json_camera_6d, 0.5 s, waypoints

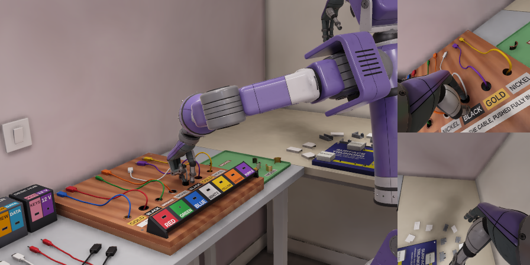R 529 -391 1909, 14 97 -19, -19 21 96, 96, tips 15 -12 123, 21 106 124, 4 106 125, -13 107 122. L -34 147 1524, 25 96 13, 77 -11 -63, 6, tips 15 -33 124, 15 -65 126, 6 -43 75, -10 -40 66. Base. Camera 645, -5 -96 -29
{"right": {"position": [0.529, -0.391, 1.909], "rotation": [-0.972, 0.094, -0.217, -0.194, 0.214, 0.958], "gripper": 0.096, "thumb": [0.015, -0.012, 0.123], "index": [0.021, 0.106, 0.124], "middle": [0.004, 0.106, 0.125], "ring": [-0.013, 0.107, 0.122]}, "left": {"position": [-0.034, 0.147, 1.524], "rotation": [0.587, -0.256, 0.768, 0.771, -0.113, -0.627], "gripper": 0.006, "thumb": [0.015, -0.033, 0.124], "index": [0.015, -0.065, 0.126], "middle": [0.006, -0.043, 0.075], "ring": [-0.010, -0.040, 0.066]}, "base": [0.000, 0.000, 0.000]}

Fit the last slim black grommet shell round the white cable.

{"right": {"position": [0.529, -0.392, 1.909], "rotation": [-0.971, 0.095, -0.217, -0.193, 0.220, 0.956], "gripper": 0.096, "thumb": [0.015, -0.012, 0.123], "index": [0.021, 0.106, 0.124], "middle": [0.004, 0.106, 0.125], "ring": [-0.013, 0.107, 0.122]}, "left": {"position": [-0.029, 0.131, 1.512], "rotation": [0.586, -0.257, 0.768, 0.772, -0.110, -0.626], "gripper": 0.005, "thumb": [0.014, -0.033, 0.124], "index": [0.015, -0.062, 0.126], "middle": [0.006, -0.043, 0.075], "ring": [-0.010, -0.040, 0.066]}, "base": [0.000, 0.000, 0.000]}
